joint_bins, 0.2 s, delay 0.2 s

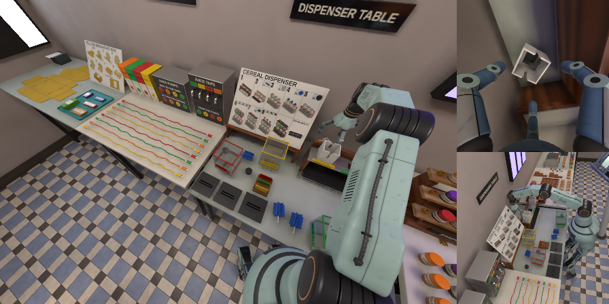R joints 34 56 50 5 68 -142, 540 -380 115, -1 1 -100, -28 96 1, 100, tips 0 -58 147, 50 29 147, -50 29 147. Torso joints 280. Base. Camera 46 205 720, 58 -4 -81, -7 -100 0

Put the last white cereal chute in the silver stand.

128 129 127 128 128 128 180 128 128 128 128 128 128 128 128 128 128 128 128 128
